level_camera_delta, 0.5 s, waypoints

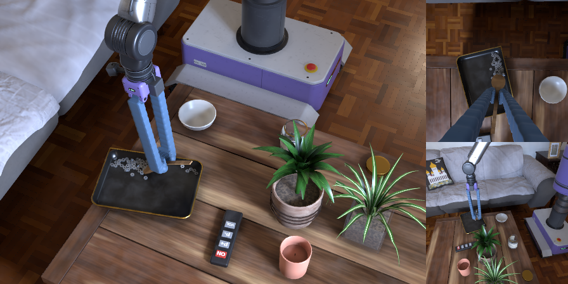R -154 1334 1019, 9 100 -4, 52 -1 85, 11. Camera 1427, -1 78 63, 100 2 0

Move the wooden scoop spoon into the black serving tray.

R449500505500513501489
